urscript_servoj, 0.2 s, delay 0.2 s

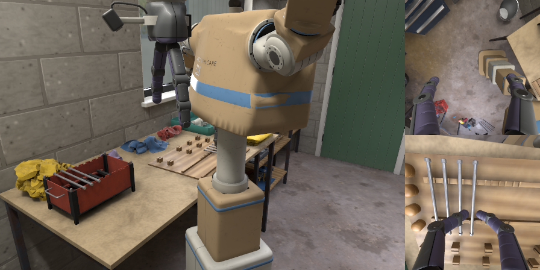R joints -31 60 -117 58 53 -8 65, -231 -558 75, 0 0 -100, 80 60 0, 13, tips 0 -15 146, 0 15 147. L joints 157 42 -135 110 -83 44 -129, 320 360 560, 0 0 -100, 0 -100 0, 126, tips 0 75 146, 0 -74 147. Torso joints 725. Base. Camera 448 796 672, -37 -87 -34, -92 39 1
servoj([-0.5424, 1.0517, -2.0344, 1.0101, 0.9272, -0.1324, 1.1283]) # right
rq_move(228) # right
set_thumb([0.000, -0.015, 0.146]) # right
set_index([0.000, 0.015, 0.147]) # right
servoj([2.7387, 0.7301, -2.3557, 1.9137, -1.4570, 0.7729, -2.2536]) # left
rq_move(0) # left
set_thumb([0.000, 0.075, 0.146]) # left
set_index([0.000, -0.074, 0.147]) # left
set_torso([0.725])
set_base([0.000, 0.000, 0.0000])

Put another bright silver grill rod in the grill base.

servoj([-0.5713, 0.8998, -1.9569, 0.7325, 0.8529, -0.0540, 1.2411]) # right
set_index([0.000, 0.014, 0.146]) # right
set_base([0.000, 0.000, -0.0002])
